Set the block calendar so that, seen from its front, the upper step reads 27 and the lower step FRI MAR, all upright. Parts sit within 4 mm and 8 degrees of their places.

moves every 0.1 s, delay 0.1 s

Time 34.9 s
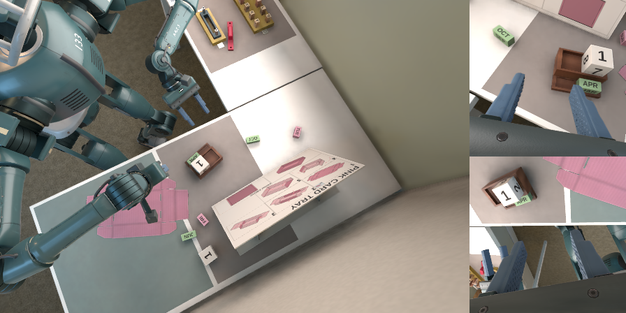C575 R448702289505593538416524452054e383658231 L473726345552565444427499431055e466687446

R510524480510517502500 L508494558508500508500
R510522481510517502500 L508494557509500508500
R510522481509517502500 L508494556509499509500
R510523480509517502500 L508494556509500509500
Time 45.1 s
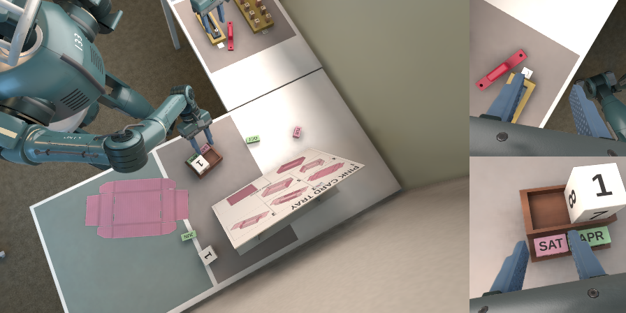C575 R477750324528578445429478433048e439664297 L485717426516597481428499431055e421672487

hold
R499495501
R498488502501500499500
R497479502503502499500
R496474499506504499500
R496475493510507498500
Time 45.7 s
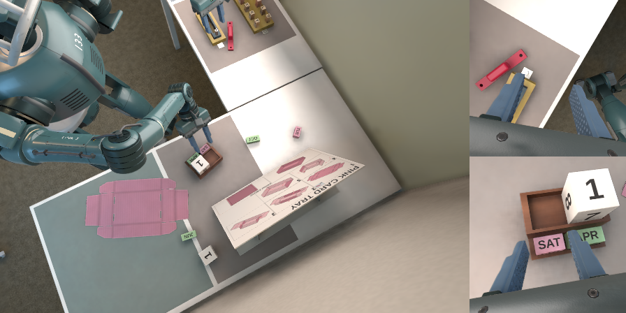C575 R476745325528579446428480433048e438661295 L485717426516597481428499431055e421672487

R497480486514509497511
R498485479516511498500
R498488474516511498500
R498489470516511497500
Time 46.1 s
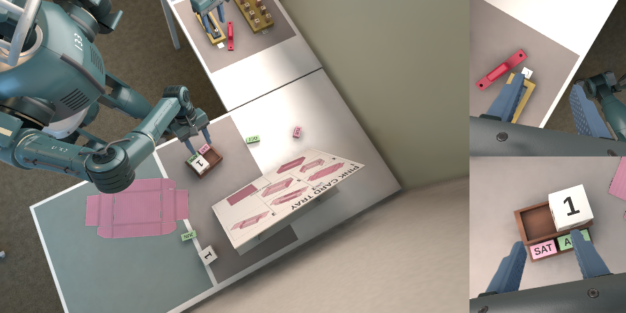C575 R475736319525587458420494440059e434655281 L485717426516597481428499431055e421672487

R498488468516511497500
R498487467516511497500
R497488467516511497500
R497489468516511497500
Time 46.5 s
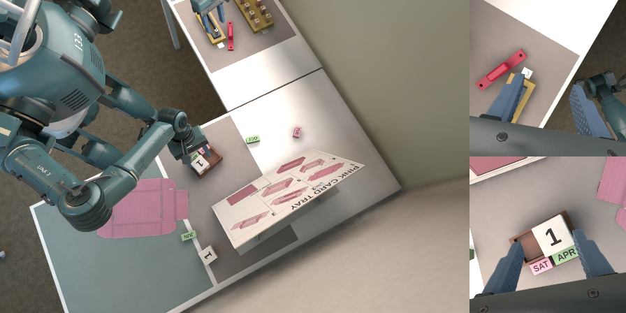C575 R474731306524594475412510454059e424653261 L485717426516597481428499431055e421672487

R498490468516511497500
R498491468516511497500
R497493468516511498500
R497496468516511498500
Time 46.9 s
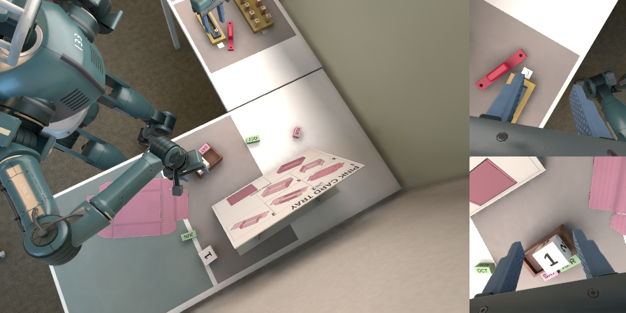C575 R473727293526596494407523472059e409656244 L485717426516597481428499431055e421672487

R498498468516511497500
R498500467516511497500
R498500468516511497500
R498500468516511497500e468510487
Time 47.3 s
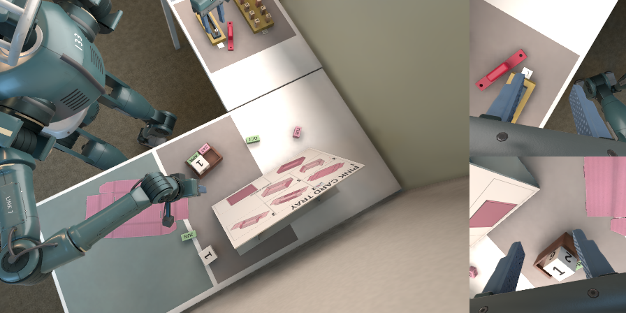C575 R472726280530595512405531493059e393662234 L485717426516597481428499431055e421672487

R498499468515510497500
R498499468515511497500
R497501468516511497500
R497502468516511497500
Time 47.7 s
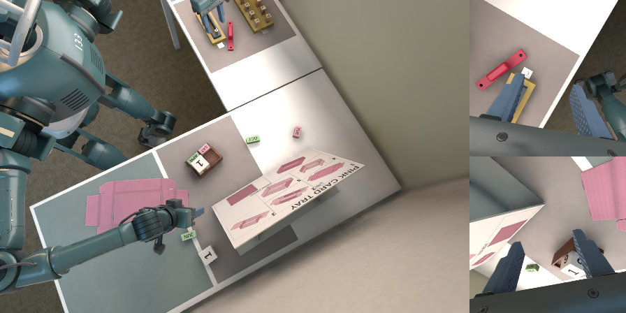C575 R471725267537589528407534515059e380666229 L485717426516597481428499431055e421673487

R497504467516511497500
R498506468516511497500
R497509468516511497500
R497510469516511497500
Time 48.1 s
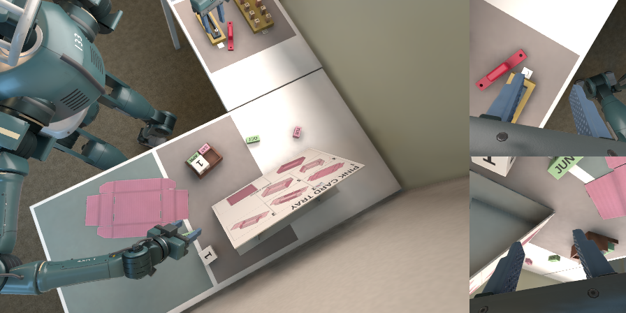C575 R470727253546579541413531538059e371672227 L485717426516597481428499431055e421673487

R497511468516511497500
R498511469516510497500
R498511469516510497500
R498512469516511497500
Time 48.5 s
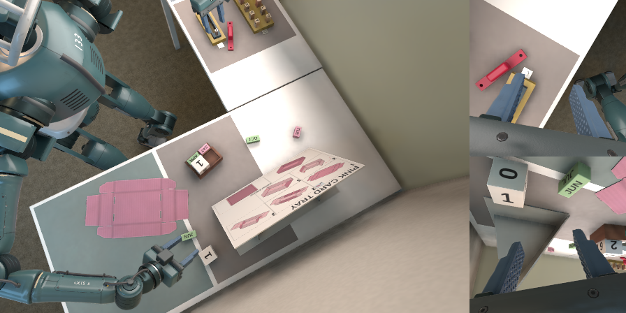C575 R469731240556566550421524557059e367677227 L485717426517597481428499431055e421673487

R497512469516512497500
R498511474516511497500
R499511477516511497500
R501513485515510498500
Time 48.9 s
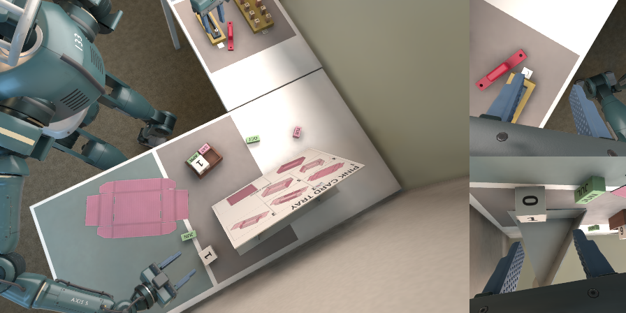C575 R468736227567551554432512573059e367682227 L485717426517597481428499431055e421673487

R503513491512508498500
R504511498508505498500e507507502
R504507500
R503504501
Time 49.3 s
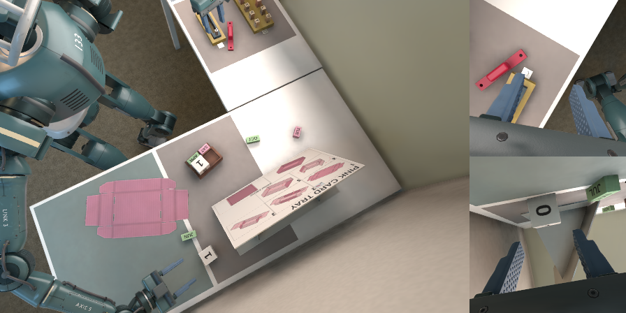C575 R469741223575539554441501581059e370687228 L485717426516597481428499431055e421672487

hold
hold
hold
R505502504
R510505508
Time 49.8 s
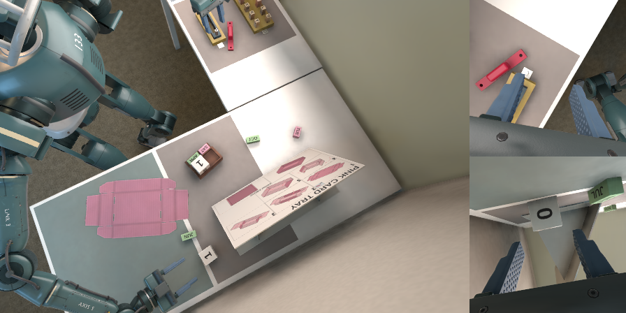C575 R470742223575539554442500581059e371687228 L485717426516597481428499431055e421672487

R516510512
R519514514
R521519515
R521520515
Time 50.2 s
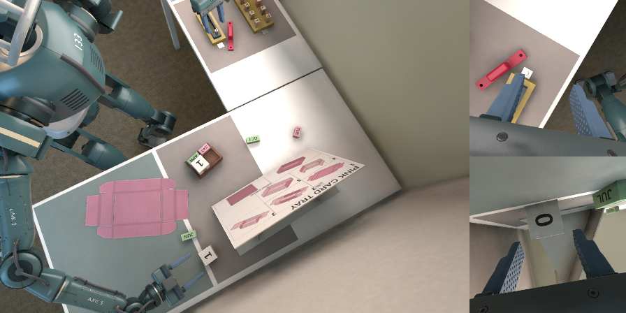C575 R475745227575539554441500581059e376690230 L485717426516597482428499431055e421672487

R518518512500501500500
R513514510
R507507505
hold
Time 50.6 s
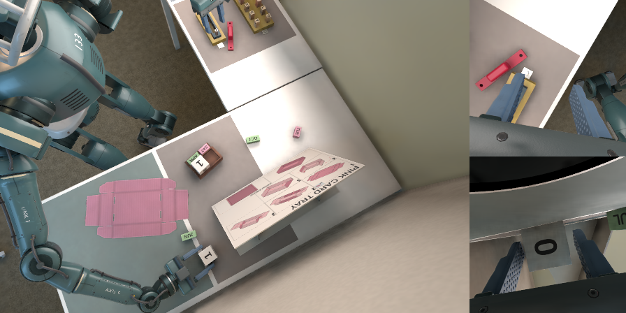C575 R483752233575539553442500581059e383695233 L485717426516597482428499431055e421672487

hold
R500500501500500500479
hold
R500500500
